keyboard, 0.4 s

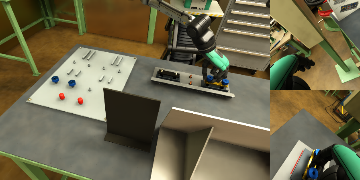R 319 415 521, 0 100 1, 96 1 -28, 17, tips 15 31 124, 24 64 125, 6 62 125, -10 43 56, -22 42 51. L 808 227 629, 0 100 0, 10 0 100, 96, tips 15 12 123, 21 -106 124, 4 -106 125, -13 -107 122, -28 -104 102. Base. Camera 457, 4 69 72, 100 -6 0

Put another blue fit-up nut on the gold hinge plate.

R> w1 e35 x15 thumb 0 1 -1 index 1 -1 0 middle 0 -1 0
